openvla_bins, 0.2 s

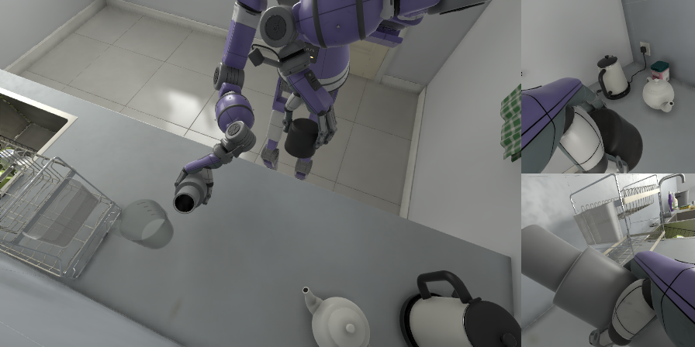R -193 69 747, -19 97 14, -98 -17 -11, 46, tips 15 12 125, 20 78 124, 4 70 125, -13 75 121. L 94 -87 593, -11 70 70, -82 -47 34, 65, tips 15 -8 124, 20 -87 125, 3 -88 125, -13 -82 122. Camera 835, 2 -48 -88

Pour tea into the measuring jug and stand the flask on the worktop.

99 119 129 155 134 136 84 128 128 128 128 128 128 128 128 128 128 128 128 128 128 128 128 128 128 131 128 128 128 128 128 128 128 128 128 128 128 128
